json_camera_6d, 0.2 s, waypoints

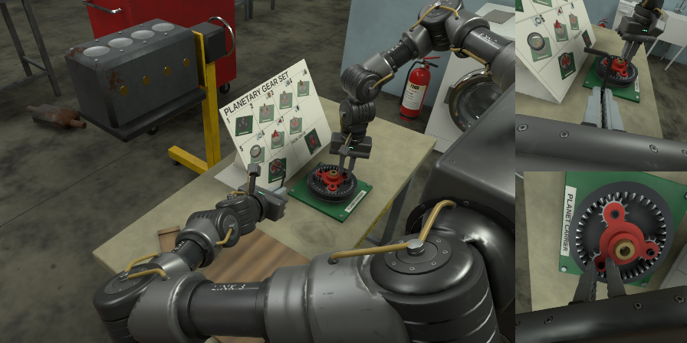R 260 0 1178, -1 76 64, -98 -14 15, 15. L 55 49 1000, 48 -21 85, 85 35 -40, 5. Base. Camera 821, 1 -77 -64
{"right": {"position": [0.260, 0.000, 1.178], "rotation": [-0.210, 0.628, -0.749, -0.978, -0.144, 0.153], "gripper": 0.015}, "left": {"position": [0.055, 0.049, 1.000], "rotation": [0.208, -0.914, -0.349, 0.850, 0.345, -0.397], "gripper": 0.005}, "base": [0.000, 0.000, 0.000]}

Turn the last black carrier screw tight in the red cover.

{"right": {"position": [0.260, -0.001, 1.178], "rotation": [-0.025, 0.643, -0.765, -1.000, -0.026, 0.011], "gripper": 0.015}, "left": {"position": [0.055, 0.049, 1.000], "rotation": [0.208, -0.914, -0.349, 0.850, 0.345, -0.397], "gripper": 0.000}, "base": [0.000, 0.000, 0.000]}
